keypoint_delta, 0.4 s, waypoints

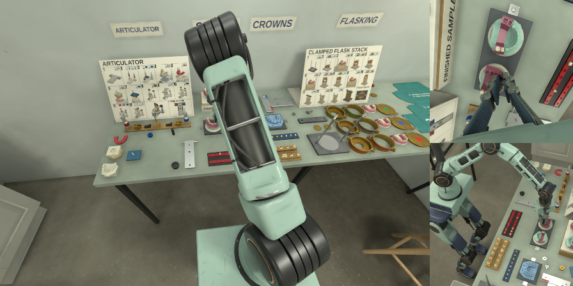R 14 608 615, -1 100 1, 61 1 -79, 10. Base. Camera 674, 0 79 61, 100 0 0

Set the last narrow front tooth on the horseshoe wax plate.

R501491499 B500500500
